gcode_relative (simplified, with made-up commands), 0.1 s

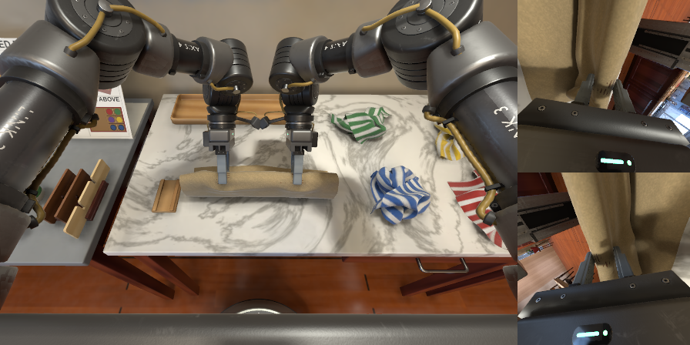R 460 -93 907, -64 1 -77, 77 -1 -64, 35. L 462 88 906, -64 1 -77, -77 0 64, 35. Base. Head 0 54. Camera 123 0 1397, 58 0 -81, 0 -100 0

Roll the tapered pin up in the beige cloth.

T1 G91 G1 X6.3 Y0.0 Z-0.3 A0.1 B-1.3 C0.1 S29.3
T2 G91 G1 X5.9 Y0.0 Z-0.1 A0.0 B-1.0 C0.0 S29.0
